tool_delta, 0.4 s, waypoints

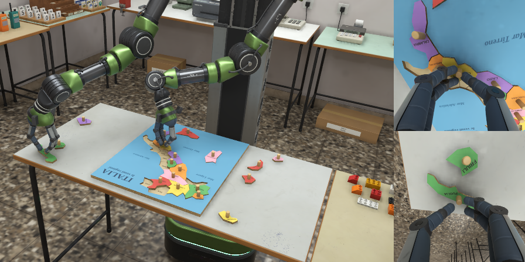R -499 788 1218, 3 99 -12, 99 -5 -14, 16, tips 0 -17 146, 12 16 147, -12 16 147. L -71 789 1300, -2 100 3, 72 4 -69, 3, tips 0 11 145, 12 -12 147, -12 -7 146. Base. Camera 828, 3 49 87, 100 -6 0

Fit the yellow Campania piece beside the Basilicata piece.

R501500510500500500501t500501500i500501500m500501500 L501500506500500500497t500497499i500504499m500500500
